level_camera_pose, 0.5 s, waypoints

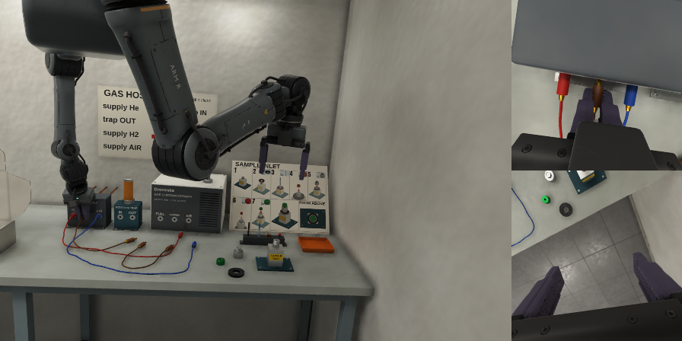R 85 203 941, -2 100 8, 98 4 -19, 94. L -606 511 1318, -3 91 40, 100 0 8, 13. Base. Camera 1373, 2 21 98, 100 -8 0
R521551485498600508598504481094 L348628580497591540600500508013 B500500500

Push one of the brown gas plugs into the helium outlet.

R521551484498600508598504481094 L348626587496589545600500508000
